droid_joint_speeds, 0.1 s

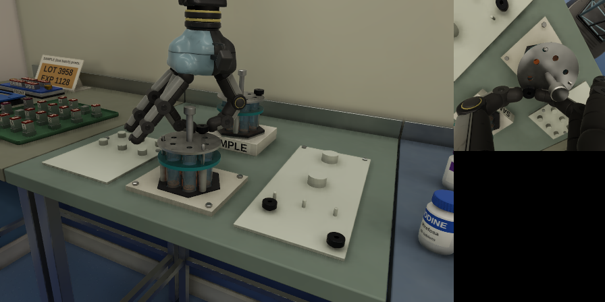R joints 17 77 -20 111 109 21 104, 459 -296 92, 0 0 -100, -56 83 0, 19, tips 0 -23 158, 30 120 161, 0 19 159, -30 121 160. Torso joints 953. Camera -119 -462 295, 91 18 -37, 21 -98 4

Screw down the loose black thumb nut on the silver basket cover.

[0.50, -0.13, 0.52, -0.01, 0.39, -0.52, 1.28, 0.98, 0.000, 0.000, 0.000, 0.000, -0.027, 0.015, 0.000, 0.000, 0.000, 0.000, -0.027, 0.019, -0.003]
